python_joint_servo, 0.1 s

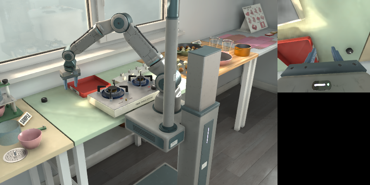R joints -21 37 14 90 -24 46 55, 588 282 98, 22 -4 -97, 12 99 -1, 52. Torso joints 482. Base. Camera -801 1013 795, 66 -61 -44, -69 -73 -1
arm.servo_j([-0.373, 0.650, 0.249, 1.575, -0.422, 0.803, 0.960])
arm.gripper.move(0.052)
torso.move(0.482)
base.move(0.000, 0.000, 0.000)

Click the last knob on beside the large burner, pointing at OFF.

arm.servo_j([-0.453, 0.768, 0.216, 1.407, -0.480, 0.805, 0.979])
